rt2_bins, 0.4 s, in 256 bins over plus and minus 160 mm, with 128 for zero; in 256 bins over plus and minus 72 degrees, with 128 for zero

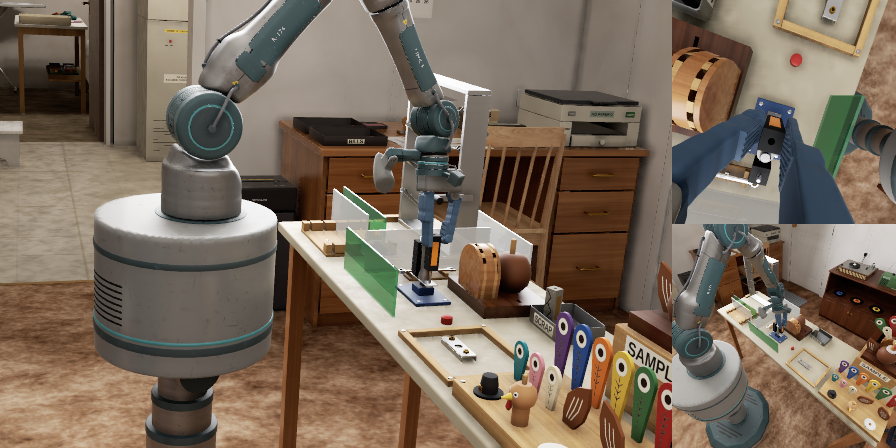R 459 -197 135, -9 -17 -98, -93 35 3, 22. Base. Camera -861 -1468 658, 62 74 -26, 78 -63 7

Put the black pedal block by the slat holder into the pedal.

0 128 128 107 128 128 128 214 128 128 128
